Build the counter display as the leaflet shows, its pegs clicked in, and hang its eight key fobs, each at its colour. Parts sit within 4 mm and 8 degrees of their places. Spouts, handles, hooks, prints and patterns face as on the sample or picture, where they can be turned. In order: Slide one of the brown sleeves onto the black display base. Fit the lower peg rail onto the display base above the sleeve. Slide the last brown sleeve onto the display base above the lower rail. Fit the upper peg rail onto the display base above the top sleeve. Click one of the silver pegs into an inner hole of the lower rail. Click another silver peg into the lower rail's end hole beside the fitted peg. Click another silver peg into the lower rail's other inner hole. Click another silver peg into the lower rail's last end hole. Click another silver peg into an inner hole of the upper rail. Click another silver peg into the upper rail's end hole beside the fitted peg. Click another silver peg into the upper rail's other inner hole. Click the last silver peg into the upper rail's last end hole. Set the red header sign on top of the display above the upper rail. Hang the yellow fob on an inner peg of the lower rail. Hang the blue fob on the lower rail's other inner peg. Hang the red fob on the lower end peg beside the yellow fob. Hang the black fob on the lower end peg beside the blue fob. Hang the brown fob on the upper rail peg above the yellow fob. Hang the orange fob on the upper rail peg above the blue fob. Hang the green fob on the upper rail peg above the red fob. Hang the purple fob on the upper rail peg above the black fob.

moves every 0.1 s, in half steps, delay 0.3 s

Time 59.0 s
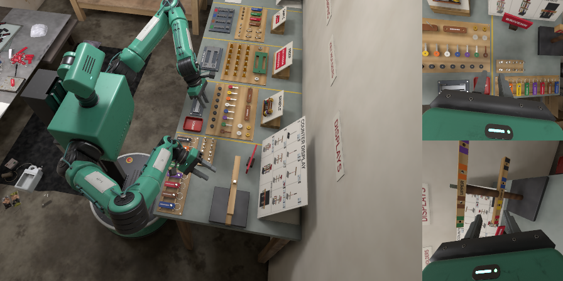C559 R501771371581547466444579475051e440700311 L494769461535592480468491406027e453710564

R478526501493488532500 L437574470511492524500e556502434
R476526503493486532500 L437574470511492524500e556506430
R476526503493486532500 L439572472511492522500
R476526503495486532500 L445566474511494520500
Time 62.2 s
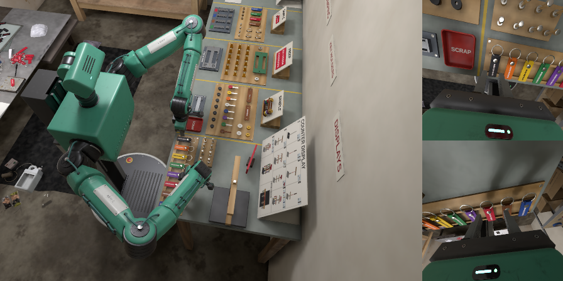C559 R463813377452587509482500402051e443730300 L466805447500600500484500401027e479713532

hold
L498500502
hold
L500498502
hold
L498498500
hold
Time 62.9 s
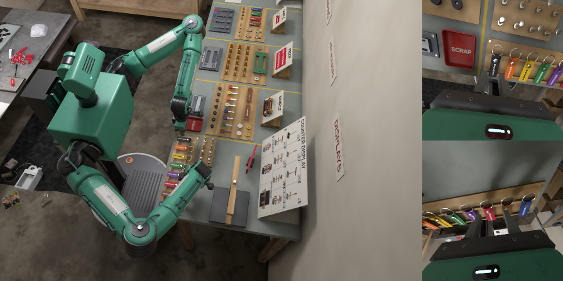C559 R463813377452587509482500402051e443731300 L466805447500600500484499401027e479713532

R498496500 L498498500
R498490500e502494502 L498490500e500492498
R498482500e502484502 L498480500e500482498
R498472500e502474502 L498472500e502474498
R498464500e502466502 L498464500e502466500
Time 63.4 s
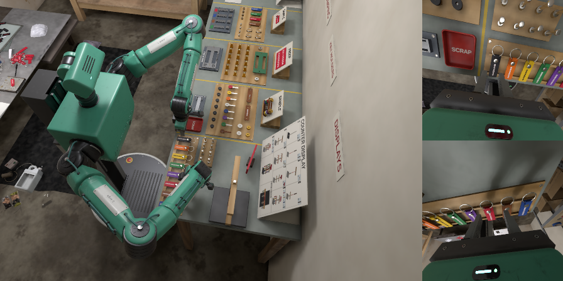C559 R463813377452587509482500402051e443730300 L466805448499600500484500401027e479713532

R498456502e502460502 L498456502e500460500
R498450502e502458502 L498450502e498456502
R498446500e500456500 L498446500e498456502
R498452500e500458500 L498452500e500458500
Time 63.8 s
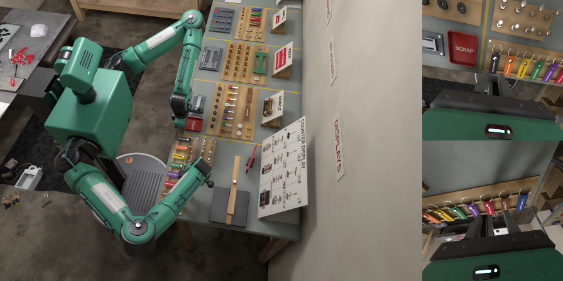C559 R463806377452587509482500402051e443724300 L467798447500600500484499401027e479707532

R498454500e502460502 L498456500e500460500
R498460500e502462502 L498460500e502464498
R498460500e502462502 L498460500e502462498
R498458500e502462502 L498458500e502460500
